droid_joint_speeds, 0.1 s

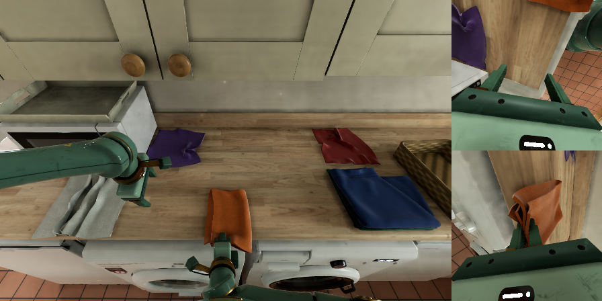R joints 15 9 -83 87 -13 -90 29, 327 10 930, 81 1 -59, 59 1 81, 10. L joints 74 55 -93 121 86 -90 8, 402 226 1116, 24 0 -97, -97 0 -24, 80. Torso joints 552. Base. Head 0 46. Camera 98 0 1591, 70 0 -72, 0 -100 0

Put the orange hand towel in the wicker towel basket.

[0.35, 0.03, -0.42, 0.00, 0.42, -0.29, 0.39, 0.95, 0.00, 0.00, 0.00, -0.01, 0.01, 0.00, -0.01, 0.28, -0.002, 0.000, 0.000, 0.00, 0.00, 0.00]
